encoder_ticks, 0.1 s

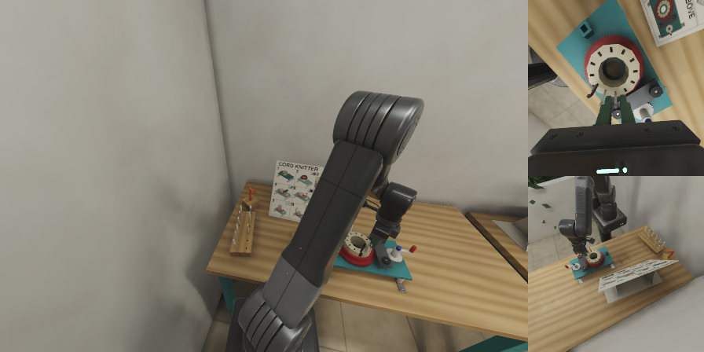R joints 41 36 92 0 51 -96, 367 -359 972, 0 0 -100, 81 -58 0, 14. Torso joints 502. Base. Camera -81 7 1562, 82 8 -57, 10 -100 0
2519,2462,3096,2044,2631,960,14,502,0,0,2048

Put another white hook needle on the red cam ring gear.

2519,2446,3092,2044,2651,961,19,503,0,0,2048
